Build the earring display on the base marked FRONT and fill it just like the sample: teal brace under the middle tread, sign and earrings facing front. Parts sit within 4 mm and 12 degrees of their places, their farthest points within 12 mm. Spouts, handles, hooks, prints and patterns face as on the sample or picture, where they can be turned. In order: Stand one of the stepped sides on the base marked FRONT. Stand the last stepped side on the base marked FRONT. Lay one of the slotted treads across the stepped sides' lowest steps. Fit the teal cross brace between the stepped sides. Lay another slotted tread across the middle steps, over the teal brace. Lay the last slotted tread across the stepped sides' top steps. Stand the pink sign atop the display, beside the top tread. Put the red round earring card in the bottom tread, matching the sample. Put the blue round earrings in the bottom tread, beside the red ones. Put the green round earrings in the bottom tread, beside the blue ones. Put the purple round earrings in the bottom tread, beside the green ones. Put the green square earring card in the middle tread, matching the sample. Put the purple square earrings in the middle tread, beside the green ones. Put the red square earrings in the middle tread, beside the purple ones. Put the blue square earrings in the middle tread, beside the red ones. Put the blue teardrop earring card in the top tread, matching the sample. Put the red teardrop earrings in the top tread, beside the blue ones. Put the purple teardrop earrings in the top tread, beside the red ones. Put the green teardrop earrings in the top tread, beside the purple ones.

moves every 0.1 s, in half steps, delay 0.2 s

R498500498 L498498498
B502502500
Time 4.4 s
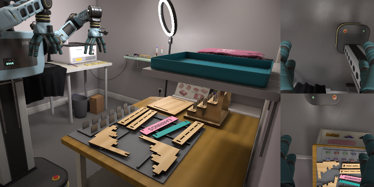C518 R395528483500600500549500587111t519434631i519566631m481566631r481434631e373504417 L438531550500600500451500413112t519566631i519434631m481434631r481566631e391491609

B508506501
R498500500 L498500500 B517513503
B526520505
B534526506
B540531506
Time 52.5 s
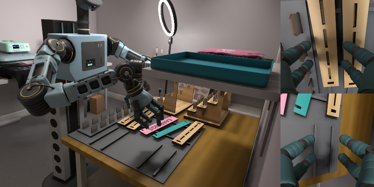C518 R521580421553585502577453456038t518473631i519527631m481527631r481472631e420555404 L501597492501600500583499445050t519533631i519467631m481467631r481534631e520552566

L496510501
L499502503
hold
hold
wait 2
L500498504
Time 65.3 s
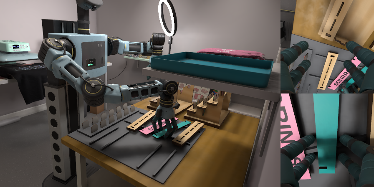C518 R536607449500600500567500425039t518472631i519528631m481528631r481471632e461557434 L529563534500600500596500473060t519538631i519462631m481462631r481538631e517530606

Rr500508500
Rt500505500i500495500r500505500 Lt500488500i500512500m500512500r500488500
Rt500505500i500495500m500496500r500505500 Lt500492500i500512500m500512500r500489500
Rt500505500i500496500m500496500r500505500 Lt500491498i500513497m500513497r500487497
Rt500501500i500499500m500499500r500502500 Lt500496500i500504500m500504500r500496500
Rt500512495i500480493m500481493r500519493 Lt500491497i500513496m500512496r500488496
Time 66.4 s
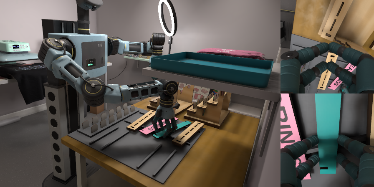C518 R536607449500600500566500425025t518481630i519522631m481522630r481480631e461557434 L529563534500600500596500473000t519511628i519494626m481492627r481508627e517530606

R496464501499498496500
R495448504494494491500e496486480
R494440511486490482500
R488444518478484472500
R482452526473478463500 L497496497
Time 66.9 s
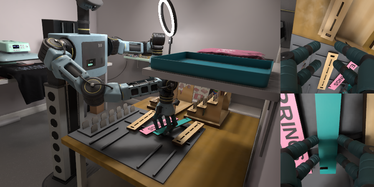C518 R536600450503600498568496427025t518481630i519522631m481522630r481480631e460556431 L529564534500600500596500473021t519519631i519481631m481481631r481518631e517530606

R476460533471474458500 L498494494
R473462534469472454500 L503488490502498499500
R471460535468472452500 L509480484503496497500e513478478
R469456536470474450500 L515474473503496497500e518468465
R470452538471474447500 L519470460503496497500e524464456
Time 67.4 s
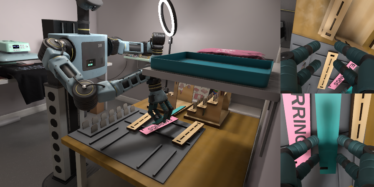C518 R533590456535592480573460444025t518481630i519522631m481522630r481480631e451559423 L530562533500600500596500473021t519519631i519481631m481481631r481519631e519529604

R473452541471476447500 L524470447e523462444
R478454543472478446500 L530474434e523458437
R486460546472482444500 L528478424e521454427
R492464550473484442500 L524480418e518458424
R498466555473486442500 L515480417497502499500e513464424
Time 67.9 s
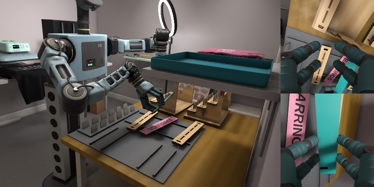C518 R528579464572563472556423470025t518481630i519522631m481522630r481480631e445560419 L536556522501600502597500475021t519519631i519481631m481481631r481519631e523520592

R504464561475488441500 L506482422496504501500e510478427
R509466561475490443500 L499486432
R512468558477492447500 L496494441
R510474548481494456500 L493506455496502500500
R509482533488496468500 L495518470
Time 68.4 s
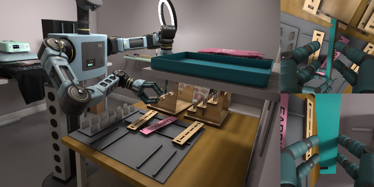C518 R529571477593520471519402492025t518481630i519522631m481522630r481480631e448563424 L538553505500600502596501474021t519519631i519481631m481481631r481519631e526514576

R504488520493498481500 L495528483498502501500
R502494510 L497536493
L497538497
L496536501
Rt500522490 L496530501
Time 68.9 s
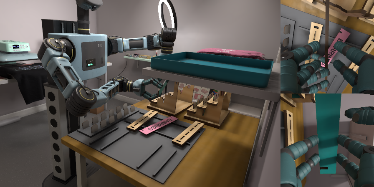C518 R531567483596501472501400500025t518481630i519522631m481522630r481480631e450565427 L538558499499600501596501472021t519519631i519481631m481481631r481519631e526517573

L498524501
L498516501
hold
Rt500523490m500462479
hold
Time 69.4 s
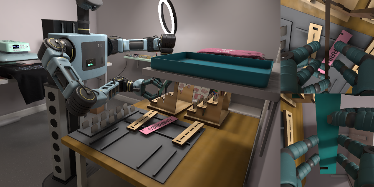C518 R531567483596501472501400500025t518481630i519522631m481522630r481480631e450565427 L538564500500600500596501472021t519519631i519481631m481481631r481519631e526519574

hold
Lt500495500i500505500m500505500r500495500
hold
Lt500495500i500506500m500505500r500495500
Lt500495500i500506500m500505500r500495500
Lt500495500i500505500m500505500r500495500
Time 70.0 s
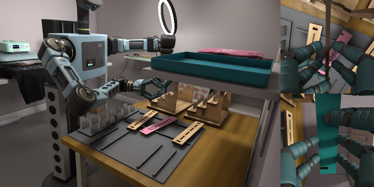C518 R531567482596501472501400500025t518481630i519522631m481522630r481480631e450565427 L538564500500600500596501472012t519514631i519486631m481485631r481514631e526519574

Lt500495500i500506500m500505500r500495500
Lt500495500i500506500m500505500r500495500
Lt500501500i500501500m500503500r500495500
Lt500494497i500511495m500510496r500490496
Lt500481489i500529482m500528483r500473483
Lt500471481i500541467m500540468r500460467
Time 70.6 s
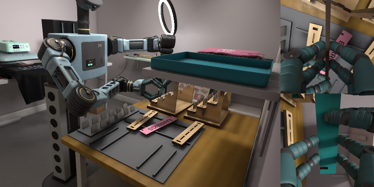C518 R531567482596501472501400500025t518481630i519522631m481522630r481480631e450565427 L538564500500600500596501472004t519510632i519490632m481490632r481509632e526519574

Lt500470479i500543462m500542463r500458462
hold
Lr500459463
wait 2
R496500501t500511496i500479492m500480492r500519492
Rt500499500i500499500m500501500r500501500
Rt500498500i500502500m500502500r500498500
R494498500t500496500i500504500m500504500r500496500
R484498504t500490500i500509500m500509500r500490500e501496497
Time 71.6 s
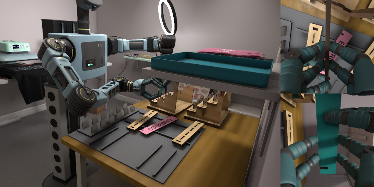C518 R531567483596501472500400500029t518479630i519524631m481524631r481478631e450565427 L538564500499600500596501472000t519507630i519492631m481492631r481507631e526519574

R471498507t500490501i500509500m500509500r500490500e499500496
R457498506500502500500i500505500m500506500e494504496
R451494496503504503500m500502500r500497500
R458486463507508506500r500499500 L498498512497502499500
R469480426512512508500 L499500526497506499500
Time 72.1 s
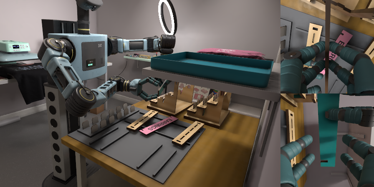C518 R525567483596501471501400499047t518468631i519532631m481532631r481468631e449565426 L538564500499600500596501472000t519507630i519492631m481492631r481507631e526519574

R482476389512514508500e444468429 L503504552496512501500
R492476366514514508500e430454416 L507508579494516502500t500472481
R500480352512510502500e414442411 L518512605495522504500
R503486348510506498500e399438417 L526520621497526503500
R498490348506500493500e383432428 L531528628501526504500
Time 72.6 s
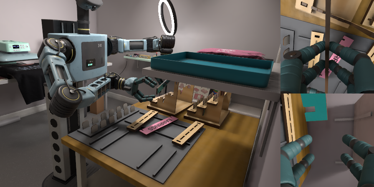C518 R521563459593510464507401490047t518468631i519532631m481532631r481468631e435558411 L539566512499600497593500464000t519507630i519492631m481492631r481507631e525521588

R491496345501498491500e374430442 L534536626505524502500
R476498346497494488500e367428458 L543540614507522502500
R462498347496494489500e367426473 L551542598506520500500
R450496352494494490500e375424487 L566538569503520497500
R443492355491494493500 L573534544502520493500
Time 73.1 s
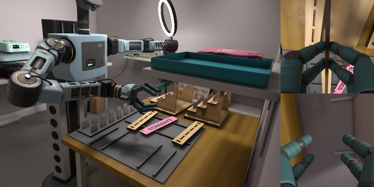C518 R519561425594504466500401488047t518468631i519532631m481532631r481468631e407542399 L548573538496600499585502447000t519507630i519492631m481492631r481507631e517525608

R441488356490494495500 L564536520499516492500
R444486357489494500500 L544542508499512492500
R449484365488496503500 L520542501
R457484379489496504500 L506534500
R471486408491498506500 L500522500
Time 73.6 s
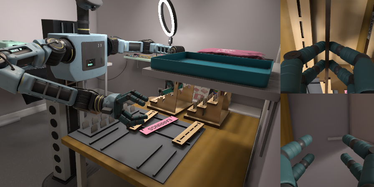C518 R507559393596499471498400496047t518468631i519532631m481532631r481468631e385527400 L560582544500600499578499438000t519507630i519492631m481492631r481507631e517527608

R480490439
R490494469
hold
L498498501
hold
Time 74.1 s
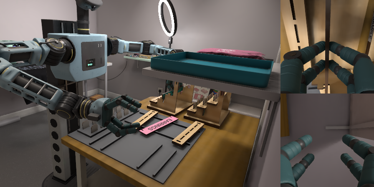C518 R503557380596501472501400499047t518468631i519532631m481532631r481468631e381523402 L561585544501600499578499438000t519507630i519492631m481492631r481507631e517528608

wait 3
R499498503 L499498503
hold
hold
Lt500473482m500542462r500459462
hold
hold
L501504502
L501508502501500502500
L501508502
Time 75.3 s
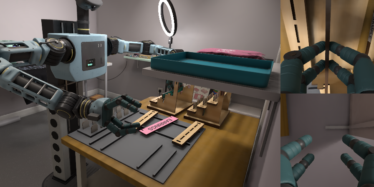C518 R503557380596501472500400499047t518468631i519532631m481532631r481468631e381523402 L561585544501600499578498438000t519507630i519493631m481492631r481507631e517528608

hold
hold
L498500501
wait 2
L498500501
L496502501501500502500
L496504501
L498506501
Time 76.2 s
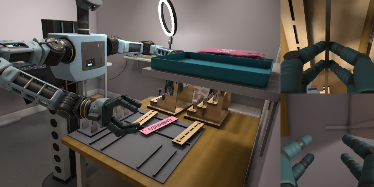C518 R503557380596501472500400499047t518468631i519532631m481532631r481468631e381523402 L561587544500600499578499438000t519507630i519493631m481492631r481507631e517528607

L499506503
hold
hold
hold
L498510501
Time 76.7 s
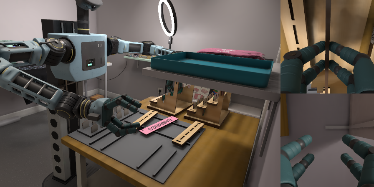C518 R503557380596501472500400499047t518468631i519532631m481532631r481468631e381523402 L561588544499600499578500438000t518507630i519493631m481492631r481507631e517529607

L498522501
L498532501
L498534501
L496528500
L496522500
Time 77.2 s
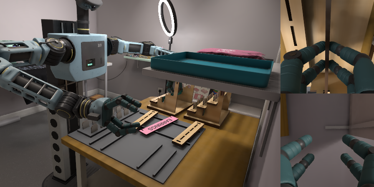C518 R503557380596500472500400499047t518468631i519532631m481532631r481468631e381523402 L561591544499600499578500438000t519507630i519493631m481492631r481507630e517530607

R501500502 Lt500471480m500541463r500459463
hold
hold
hold
hold
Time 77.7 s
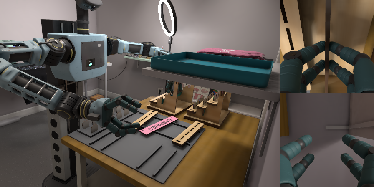C518 R503558380596501472501400499047t518468631i519532631m481532631r481468631e381523402 L561594544499600500578501438000t519507630i519493631m481492630r481507630e517531606

L498500501496500501500
L499500503493500505500
L501504502493500505500
L501508502
L498512501
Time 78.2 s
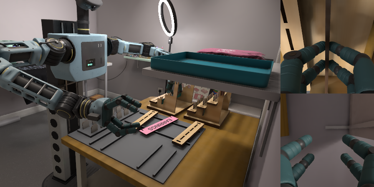C518 R503557380596501472500400499047t518468631i519532631m481532631r481468631e381523402 L561594544497600497578500438000t519507629i519493631m481492630r481507631e517531607

L498514501
L498518501500500500500
L498522501
L499526503
R503500501498500501500 L499530503
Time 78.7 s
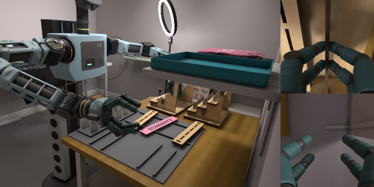C518 R502557380596500472500400499047t518468631i519532631m481532631r481468631e381523402 L561595544497600496578500438000t519507629i519493631m481492630r481507630e517531607

hold
R503498503 L499526503501500502500
L501502504
R503500503
L501500504498500501500
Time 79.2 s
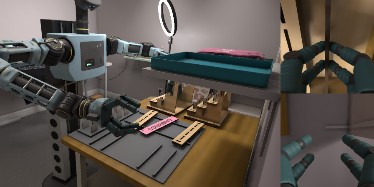C518 R502557380596500472500400500047t518468631i519532631m481532631r481468631e381523402 L561596544497600497578500438000t519507629i519493631m481492630r481507630e517532606

hold
R497496503
hold
L496500501t500483491i500527483m500527483r500474483
Lt500498499i500503499m500503499r500497499
Lt500502500i500498500m500498500r500502500
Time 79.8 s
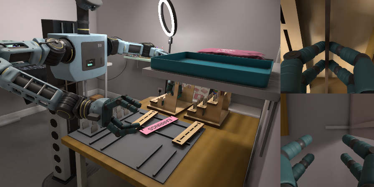C518 R503557380596501472501400500047t518468631i519532631m481532631r481468631e381523402 L561595544498600497578500438000t519508629i519492631m481492631r481508631e517532607

Lt500504500i500496500m500496500r500504500
L499494503t500509500i500490499m500491499r500510499
L499478503t500524500i500476499m500477499r500524499
L497460503t500525501i500475500m500476500r500525500
L490442502t500517501i500482500r500518500
L473436498503500501500
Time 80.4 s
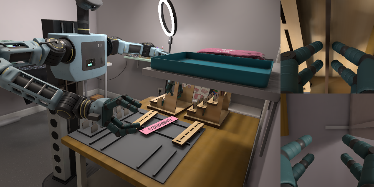C518 R503557380596501472501400500047t518468631i519532631m481532631r481468631e381523402 L561593544497600496578500438033t519525630i519476631m481477631r481523631e516531608

L444446490504502500500i500497500
L410464477507502502500
L383482460509500501500
L371490439509498501500
L376494413507496502500
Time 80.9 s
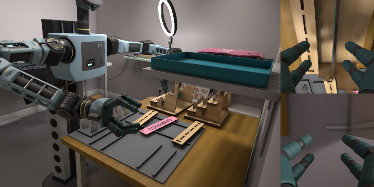C518 R503557380596501472501400500047t518468631i519532631m481532631r481468631e381523402 L550582542497600499578501437056t519536631i519464631m481464631r481536631e515528610

L391502392504494500500e543502417
L412516375503492501500
L430530366500490500500
L445542360499490498500
L451546358497488497500
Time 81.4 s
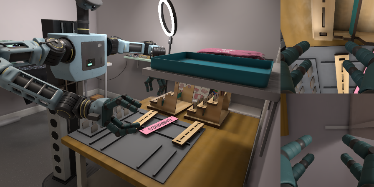C518 R503557380596501472501400500047t518468631i519532631m481532631r481468631e381523402 L526583520498600504580504441056t519536631i519464631m481464631r481536631e524529592

L455544357495488498500
L456544367493488498500
L462552388493492498500
L470556419494494496500
L482552455
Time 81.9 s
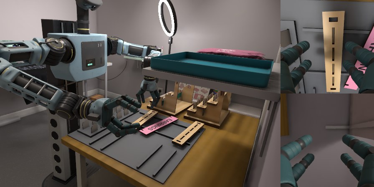C518 R503557380596501472501400500047t518468631i519532631m481532631r481468631e381523402 L516593490499600503585503448056t519536631i519464631m481464631r481536631e525535562

L492540480495496498500
hold
hold
hold
hold
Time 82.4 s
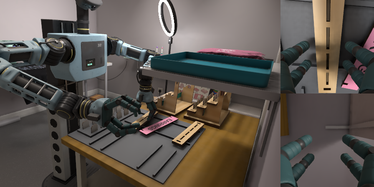C518 R503557380596501472501400500047t518468631i519532631m481532631r481468631e381523402 L514602481500600500587500450056t519536631i519464631m481464631r481536631e523539557

L501510502
L501522502
L501528502
L499524503
L499514503
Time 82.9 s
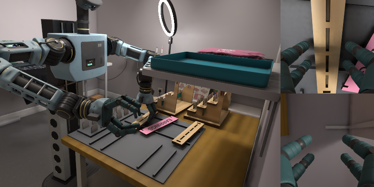C518 R503557380596501472501400500047t518468631i519532631m481532631r481468631e381523402 L514605481500600500587500450056t519536631i519464631m481464631r481536631e523541557

L499506503
hold
hold
hold
Lt500489500i500511500m500511500r500489500
Lt500491499i500514498m500514498r500486498
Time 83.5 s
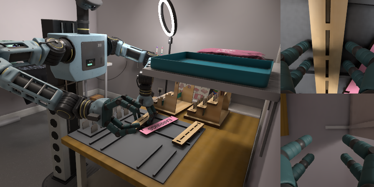C518 R503557380596501472501400500047t518468631i519532631m481532631r481468631e381523402 L514607481500600500587500450056t519536631i519464631m481464631r481536631e522541557

Lt500497500i500504500m500504500r500496500
Lt500497500i500504500m500503500r500497500
Lt500483496i500523494m500523494r500476494
Lt500470489i500541481m500541481r500458481
Lt500467485i500547473m500547474r500453474
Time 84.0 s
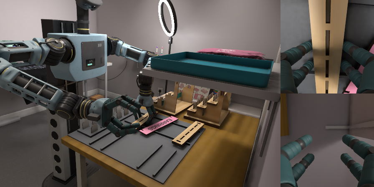C518 R503557380596501472501400500047t518468631i519532631m481532631r481468631e381523402 L514607481500600500587500450041t519528631i519471631m481471631r481528631e522541557

Lt500471488i500544477m500544478r500457478
Lt500474490i500541480m500540481r500461481
Lt500476491i500538482m500538482r500464483
L499492503t500477492i500537484m500536484r500465485
L499480503t500478493i500536485m500535485r500467486
L502458510t500479493i500535485m500535486
L503436525504500499500i500534486m500534486r500468487
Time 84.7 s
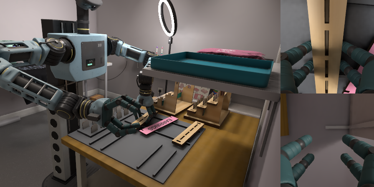C518 R503557380596501472501400500047t518468631i519532631m481532631r481468631e381523402 L514605481500600500587500450039t519527630i519472631m481472631r481527631e522541557

L509416550506498500500
L517406581508498499500
L527408608509498501500
L537416623509498501500
L546432633
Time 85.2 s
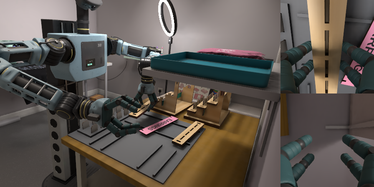C518 R503557380596500472501400500047t518468631i519532631m481532631r481468631e381523402 L517588493501600503587501451039t519527630i519472631m481472631r481527631e526533568

L554450638503500503500
L556468643502502506500e473478635
L553482647500502506500
L553492645500504504500
L556498637499506503500
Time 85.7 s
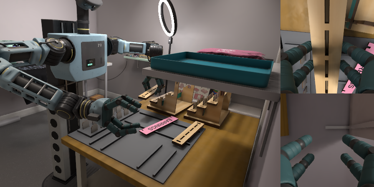C518 R503557380596501472501400500047t518468631i519532631m481532631r481468631e381523402 L528578523499600505587504451039t519527630i519472631m481472631r481527631e522527596

L573502615498510501500
L594504586496514500500
L607512555495516498500
L603524528496518495500t500480493r500469487
L582534511498516494500
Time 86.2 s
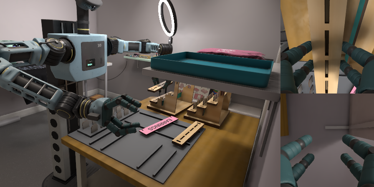C518 R503557380596501472501400500047t518468631i519532631m481532631r481468631e381523402 L545578546497600501583503444039t519527630i519472631m481472631r481527631e513527613

L549538504498512494500
L522532502r500468487
L508518503t500479493i500535485m500535485r500467486
hold
hold
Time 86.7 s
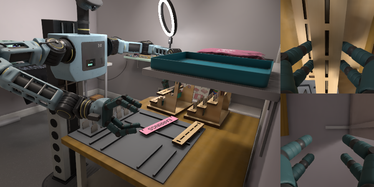C518 R503557380596501472501400500047t518468631i519532631m481532631r481468631e381523402 L557585547500600500578500437039t519527630i519472631m481472631r481527631e514529611

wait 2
L500500500
L501502497501500502500
L503506497
L503508497501500504500
L501510497
